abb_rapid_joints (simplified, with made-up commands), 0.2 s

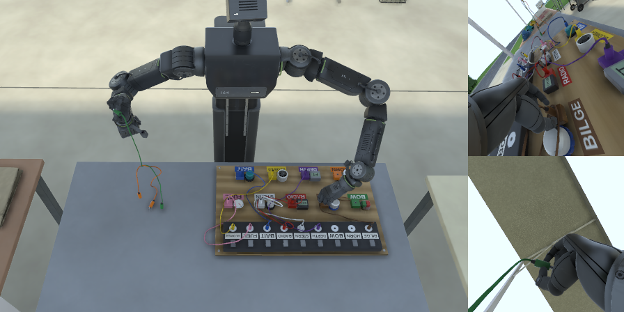R joints -25 54 26 127 -112 -56 141, 395 -403 531, 80 -19 57, -52 26 81, 3, tips 15 26 90, 16 46 92, 6 38 53, -8 36 47, -18 35 43. L joints 64 71 -99 87 132 -44 -89, 434 333 54, 0 -4 -100, -26 97 -4, 15, tips 13 -20 104, 13 -59 105, 5 -37 62, -8 -34 56, -18 -33 50. Torso joints 813. Base. Camera 1261 -97 1436, -61 4 -79, 4 100 3
T_ROB_R: MoveAbsJ [-25.5,54.2,26.2,127.5,-111.8,-56.5,141.0], v10, fine, tool0;
T_ROB_R: g_MoveTo 3.4;
T_ROB_R: Set_thumb [14.8,26.0,90.0];
T_ROB_R: Set_index [15.5,45.9,91.9];
T_ROB_R: Set_middle [5.6,38.1,53.0];
T_ROB_R: Set_ring [-8.1,36.1,47.4];
T_ROB_R: Set_little [-18.4,35.0,42.9];
T_ROB_L: MoveAbsJ [64.0,70.6,-99.0,86.9,132.0,-43.6,-89.1], v10, fine, tool0;
T_ROB_L: g_MoveTo 15.4;
T_ROB_L: Set_thumb [12.5,-19.8,104.3];
T_ROB_L: Set_index [13.1,-58.8,105.2];
T_ROB_L: Set_middle [5.4,-36.7,62.3];
T_ROB_L: Set_ring [-8.0,-34.0,55.7];
T_ROB_L: Set_little [-17.8,-32.8,49.8];
Set_torso [812.8];
Set_base [0.0,0.0,0.0];

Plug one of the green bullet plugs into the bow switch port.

T_ROB_R: MoveAbsJ [-21.1,59.5,29.4,125.5,-109.9,-54.3,143.0], v200, fine, tool0;
T_ROB_R: g_MoveTo 0.4;
T_ROB_R: Set_thumb [15.0,29.7,88.3];
T_ROB_R: Set_index [16.8,37.9,87.1];
T_ROB_R: Set_middle [5.5,38.0,53.4];
T_ROB_R: Set_ring [-8.2,36.2,47.3];
T_ROB_R: Set_little [-18.1,35.3,43.6];
T_ROB_L: MoveAbsJ [63.9,70.6,-99.0,86.7,132.1,-43.7,-89.3], v10, fine, tool0;
T_ROB_L: g_MoveTo 17.4;
T_ROB_L: Set_thumb [11.0,-17.4,104.5];
T_ROB_L: Set_index [13.0,-58.9,105.2];
T_ROB_L: Set_middle [5.3,-36.9,62.1];
T_ROB_L: Set_ring [-8.0,-33.9,55.3];
T_ROB_L: Set_little [-17.7,-32.7,49.5];
Set_base [0.1,0.0,0.0];
